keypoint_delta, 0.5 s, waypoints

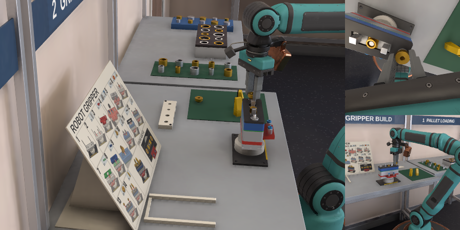R 256 641 1495, 0 100 0, -48 0 88, 26. Camera 798, 1 43 90, 100 -3 0

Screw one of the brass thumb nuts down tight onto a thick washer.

R500499500507499487493499514
